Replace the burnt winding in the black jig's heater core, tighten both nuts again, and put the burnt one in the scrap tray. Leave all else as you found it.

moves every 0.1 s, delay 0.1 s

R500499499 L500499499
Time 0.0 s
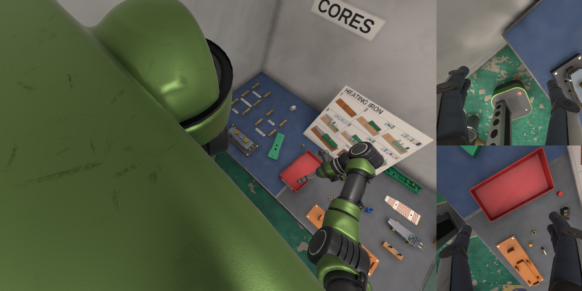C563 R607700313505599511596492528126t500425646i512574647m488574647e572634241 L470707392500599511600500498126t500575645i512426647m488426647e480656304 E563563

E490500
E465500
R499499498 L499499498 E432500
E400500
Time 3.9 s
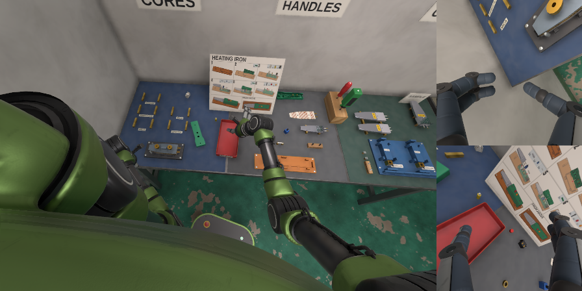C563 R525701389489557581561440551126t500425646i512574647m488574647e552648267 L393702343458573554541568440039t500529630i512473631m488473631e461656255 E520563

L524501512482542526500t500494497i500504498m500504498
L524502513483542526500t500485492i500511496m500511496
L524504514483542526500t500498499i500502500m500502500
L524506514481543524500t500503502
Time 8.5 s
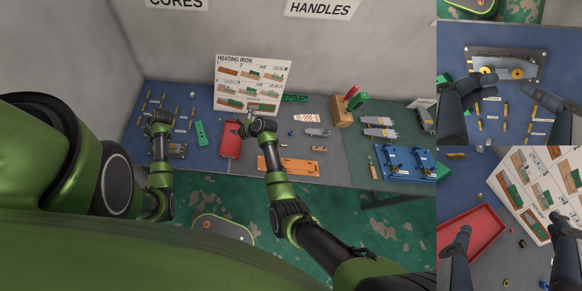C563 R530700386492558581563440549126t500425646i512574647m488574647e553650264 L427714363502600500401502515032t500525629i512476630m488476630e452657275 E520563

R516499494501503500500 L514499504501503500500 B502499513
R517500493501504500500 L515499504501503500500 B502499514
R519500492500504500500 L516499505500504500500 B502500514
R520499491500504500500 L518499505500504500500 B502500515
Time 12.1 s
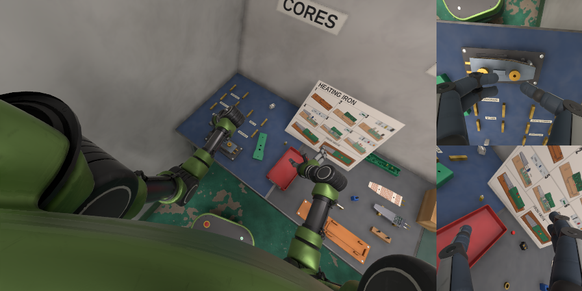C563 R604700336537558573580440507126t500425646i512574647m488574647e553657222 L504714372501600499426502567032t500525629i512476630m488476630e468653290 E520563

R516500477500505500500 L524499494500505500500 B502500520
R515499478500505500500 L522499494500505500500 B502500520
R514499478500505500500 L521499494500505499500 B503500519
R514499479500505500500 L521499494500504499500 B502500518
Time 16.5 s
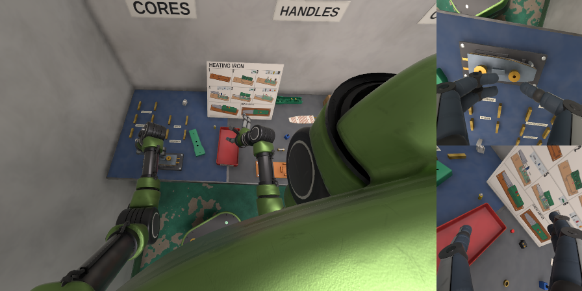C563 R524700376485557580559440554126t500425646i512574647m488574647e543655254 L420717345503600500400503496032t500525629i512476630m488476630e442648260 E472563

L494520500500489499500
L498515499
L500510499
L500506499
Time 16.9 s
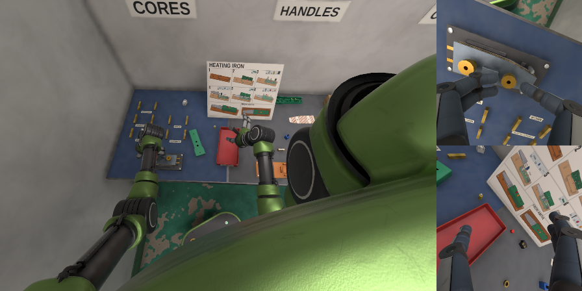C563 R524700375485558580559440554126t500425646i512574647m488574647e543655253 L418724345504600500402504479032t500525629i512476630m488476630e441645265 E472563

hold
hold
L500499499
hold
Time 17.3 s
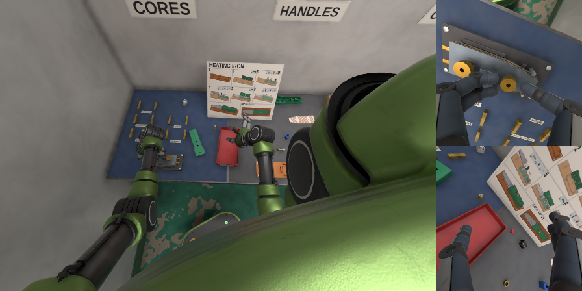C563 R524700375485558580559440554126t500425646i512574647m488574647e543655253 L418726345504600501402504479032t500525629i512476630m488476630e441644266 E472563

hold
hold
hold
hold
L499500498
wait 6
L500500500t500495500i500505500m500505500
hold
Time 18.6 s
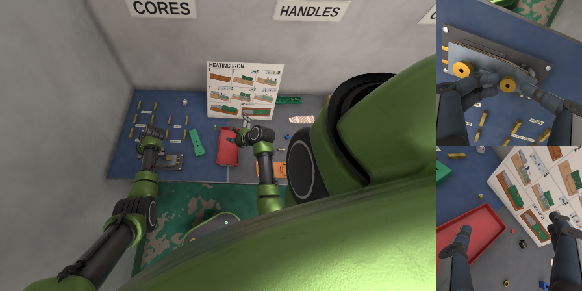C563 R524700375485557580559440554126t500425646i512574647m488574647e543655253 L418726345504600501402504479032t500525629i512476630m488476630e441645266 E472563

L500500500t500495500
L500500499501499500500t500495500i500505500m500505500
Lt500495500i500505500m500505500
L501500499t500495500
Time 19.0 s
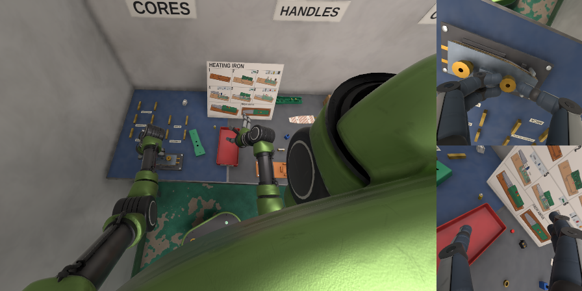C563 R524700375485557580559440554126t500425646i512574647m488574647e543655253 L418726345504600501402504479020t500519629i512482630m488482630e441644266 E472563

L501499499500497500500t500499500i500500501m500502500
L501499499500493500500t500495497i500503498m500503498
L501500499500478500500t500490493i500507496m500506496
L501500499500462500500t500486491i500510495m500509495
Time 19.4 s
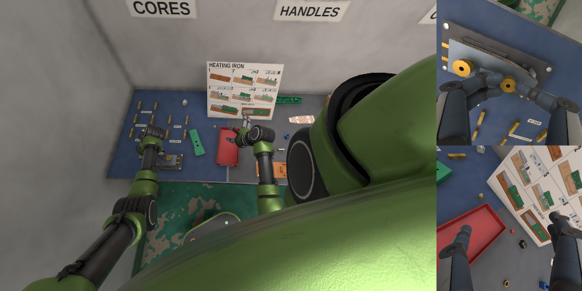C563 R524700375485557580559440554126t500425646i512574647m488574647e543655254 L418726345504600501404505474016t500517630i512484630m488484630e441644267 E472563

L501499499500446500500
L500498499500437500500m500509496
L500498499499432500500
L500498499499431500500
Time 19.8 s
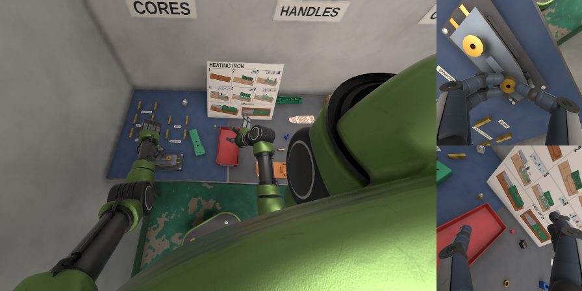C563 R524700376485557581559440554126t500425646i512574647m488574647e543655254 L418727346503600505436506423015t500516628i512484630m488484630e439638276 E472563

L500498499499430500500
L500498499499430500500
L500498499499429500500
L500498500499429499500
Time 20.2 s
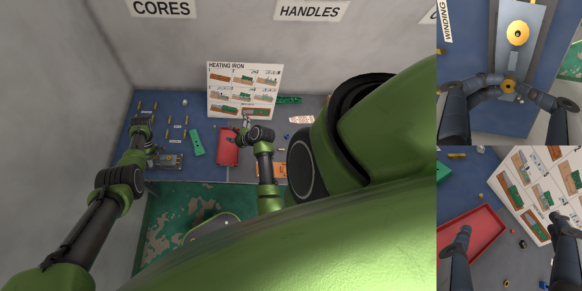C563 R524700376485557580559440554126t500425646i512574647m488574647e543655254 L418727346499600505512505401015t500516628i512484630m488484630e433629285 E472563

L499498499500429499500
L499498499500429499500
L499499499500429499500
L499499500500429499500
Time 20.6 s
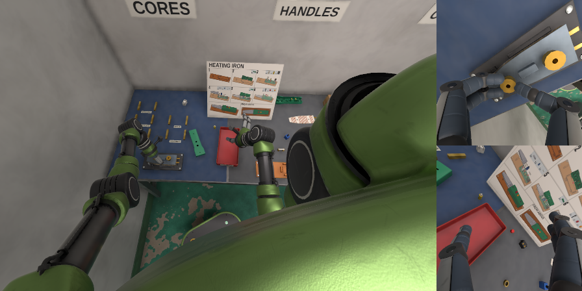C563 R524700375485557580559440554126t500425646i512574647m488574647e543655253 L418726345495600503581505441015t500516628i512484630m488484630e429634279 E472563

L499498500501430499500
L499498500501430499500
L499498500501429499500
L499498500501429499500
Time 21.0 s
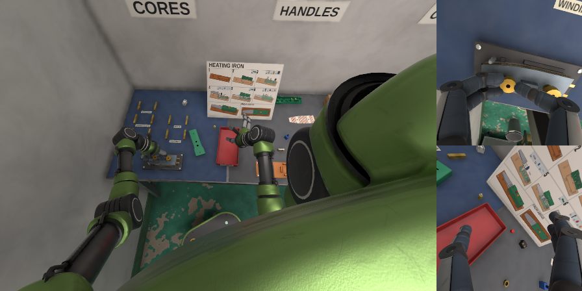C563 R524700375485557580559440554126t500425646i512574647m488574647e543655254 L418726345494600499598506519015t500516628i512484630m488484630e430643266 E472563

L499498499501429499500
L499498499502430499500
L499498499502431500500
L499499499502435500500
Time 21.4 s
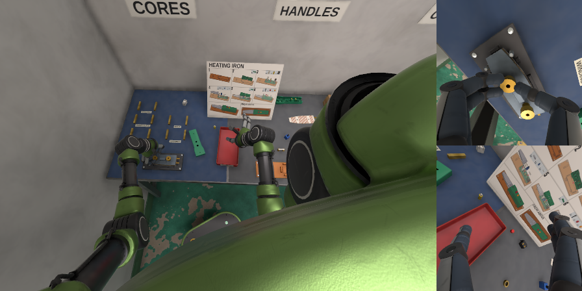C563 R524700375485558580559440554126t500425646i512574647m488574647e542655253 L418726345497600495553506584015t500516628i512484630m488484630e434650254 E472563

L499499499502452500500
L499499500503473500500
L499499499502489500500
Lt500488494i500510495m500510495
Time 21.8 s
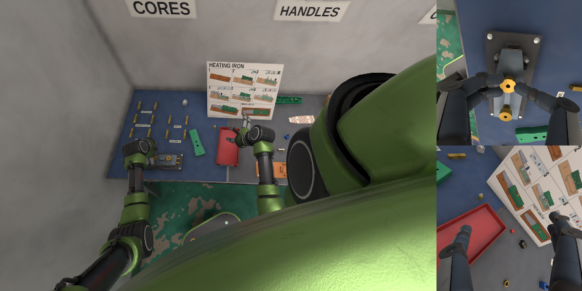C563 R524700375485557580559440554126t500425646i512574647m488574647e542655254 L418726346500600495505505600015t500516628i512484630m488484630e438652249 E472563

hold
hold
L500498499t500493496i500506497m500506497
L500498499501502500500t500499499i500501499m500501499
L500498500500504500500t500501500i500499500m500499500
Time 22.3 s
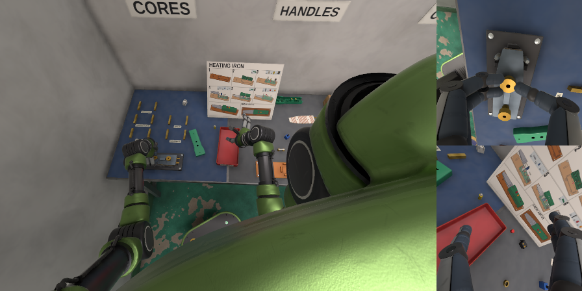C563 R524700375485558580559440554126t500425646i512574647m488574647e543655253 L418726345500600495503505600015t500516629i512484630m488484630e438652248 E472563

L500498500500509500500t500502500i500497500m500497500
L500498499500523500500t500503499i500496500m500496500
L500499499500538500500t500504500i500496500m500496500
L500499499500554500500t500504500m500496500
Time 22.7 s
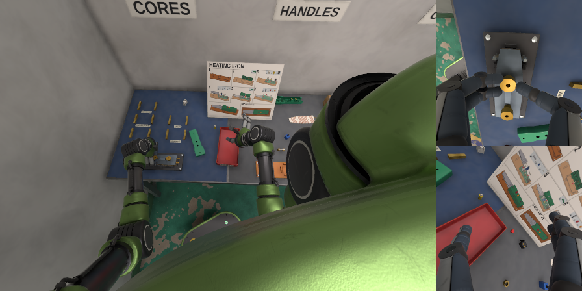C563 R524700376485557580559440554126t500425646i512574647m488574647e543655254 L418726346499600495514505599020t500519629i512482630m488482630e438652249 E472563

L501499500501563500500i500498500m500498500
L501498500501569499500t500501500
L501498500501571499500m500499500
L501498500500571499500
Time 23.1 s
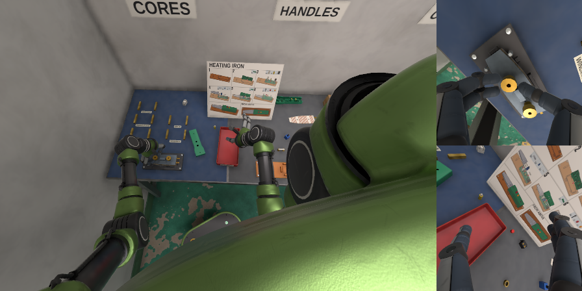C563 R524700376485557580559440554126t500425646i512574647m488574647e543655254 L418726345496600496573506568027t500522629i512479630m488479630e434649255 E472563

L501499499500571499500
L500499499500571499500t500501500
L501498498500571499500t500501501
L501498498500571499500
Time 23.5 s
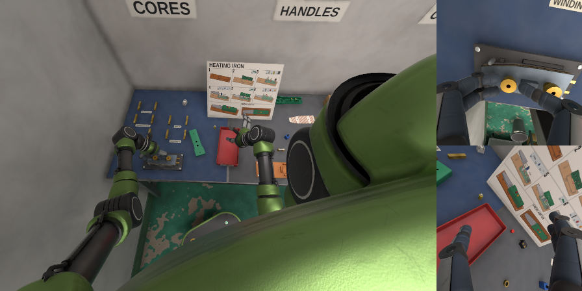C563 R524700375485557580559440554126t500425646i512574647m488574647e543655253 L418726345495600501600505492027t500522629i512479630m488478630e429642269 E472563

L501498498499571500500
L500498498499571500500
L500498498499571500500
L500498497499571500500
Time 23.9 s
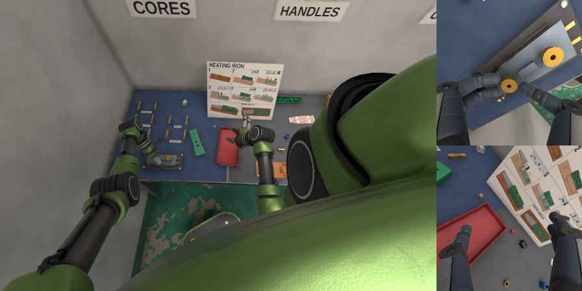C563 R524700375485557580559440554126t500425646i512574647m488574647e543655253 L418726345497600504561505421028t500523630i512479630m488478630e429632281 E472563

L500498497500571500500
L500499498500571500500
L499499498500570501500
L499499499500571501500
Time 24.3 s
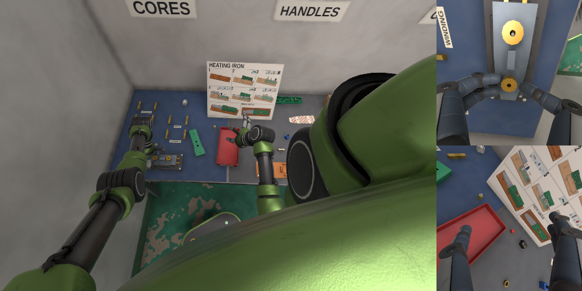C563 R524700375485558580559440554126t500425646i512574647m488574647e543655253 L418726345502600505482506402028t500523630i512479630m488478630e434632282 E472563

L499499499500571501500
L499499499500571501500
L500499499500571501500
L500499499500571501500
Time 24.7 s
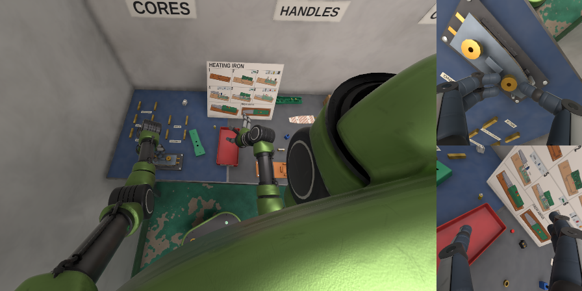C563 R524700375485557580559440554126t500425646i512574647m488574647e543655253 L418726346505600503415506447028t500523630i512479630m488478630e439641272 E472563

L499499499500571501500
L499499499501571501500
L500499499501570501500
L500500499501567501500
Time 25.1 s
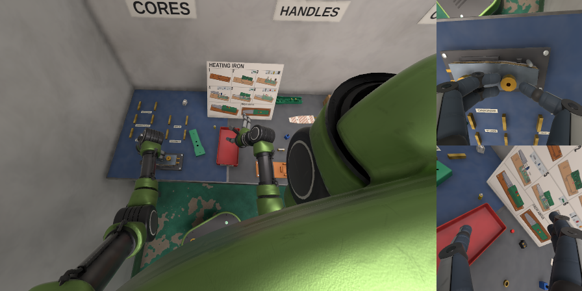C563 R524700375485557580559440554126t500425646i512574647m488574647e543655254 L418726346505600498404506527028t500523630i512479630m488478630e441648258 E472563

L500500499501564500500
L499499500502548500500
L499499500502528501500
hold
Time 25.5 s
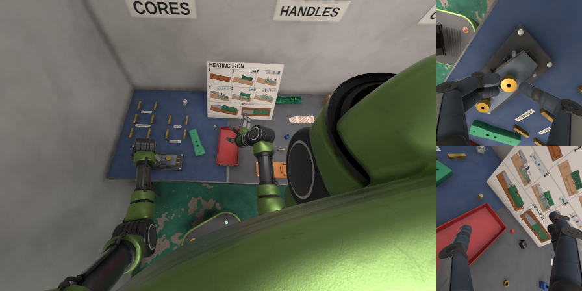C563 R524700376485557580559440554126t500425646i512574647m488574647e543655254 L418726346503600495447505585028t500523630i512479630m488478630e440652250 E472563

hold
hold
hold
L500500498t500495500i500505500m500505500
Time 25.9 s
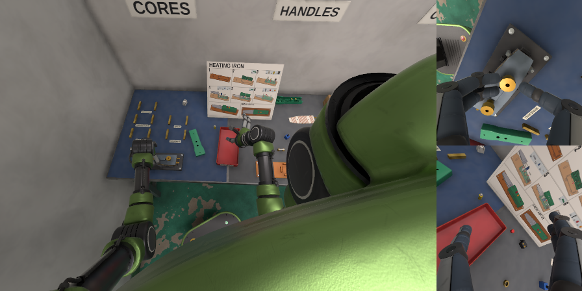C563 R524700376485557580559440554126t500425646i512574647m488574647e543655254 L418726346501600496456504590028t500523630i512479630m488478630e440652249 E472563

L500501498499499499500
Lt500495500i500505500
L500500498500498499500t500495500i500505500m500505500
L501500498500496500500t500499500i500501500m500505500
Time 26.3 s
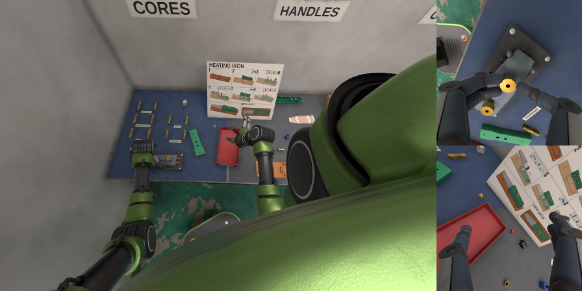C563 R524700376485557580559440554126t500425646i512574647m488574647e543655254 L418726346502600496455505589019t500519630i512483631m488482630e440652249 E472563

L501500498500491500500t500498499m500501500
L501500498500478500500t500496497i500502499m500501499
L501500498500462500500t500493496i500504498m500503498
L500500498500447500500i500503498m500503498
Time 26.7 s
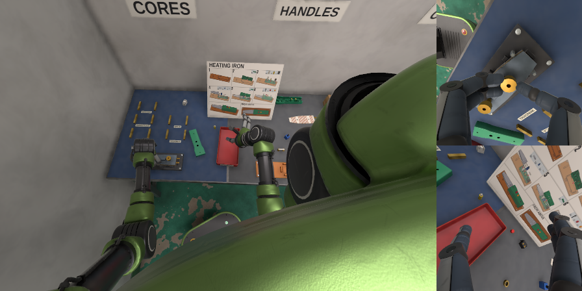C563 R524700376485557580559440554126t500425646i512574647m488574647e543655254 L418726346503600496442505581017t500518630i512484631m488484631e440652249 E472563

L500499498500437501500
L500499498500431501500t500493496i500503498m500503498
L500499499499429501500
L500498499499428501500i500503499
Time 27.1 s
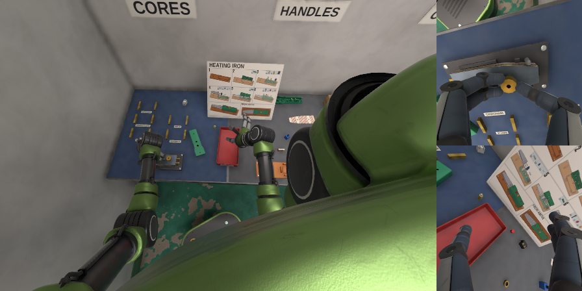C563 R524700375485558580559440554126t500425646i512574647m488574647e543655253 L418726345506600499403506523016t500518629i512485630m488484630e441649257 E472563

L500498499499428501500
L500498499499428501500
L500498499499429501500
L501498499499429500500
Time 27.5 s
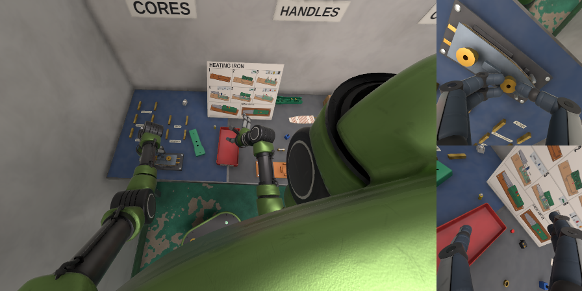C563 R524700375485557580559440554126t500425646i512574647m488574647e543655254 L418726345504600503418506443016t500517629i512484630m488484630e440642271 E472563

L501498499499429500500
L501498499499428500500
L500498499499428500500
L500498499499428499500
